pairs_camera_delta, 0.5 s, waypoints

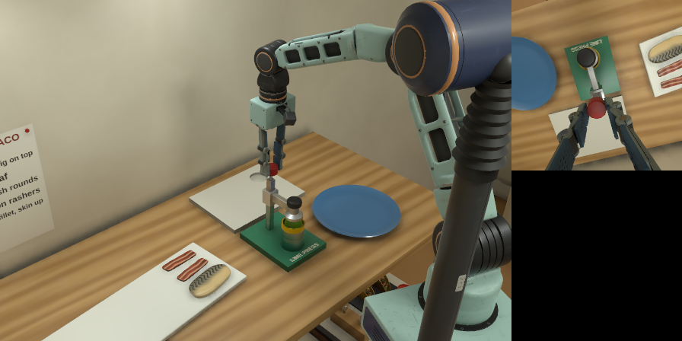R 39 -16 1507, 0 84 55, -74 36 -56, 30. Base. Camera 1025, 1 -84 -54

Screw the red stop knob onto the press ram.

position x=+0 y=+4 z=+0 rotation rx=-0.1 ry=+0.0 rz=+0.1 grip=-8 | base forward=+0 left=+0 turn_left=+0.0
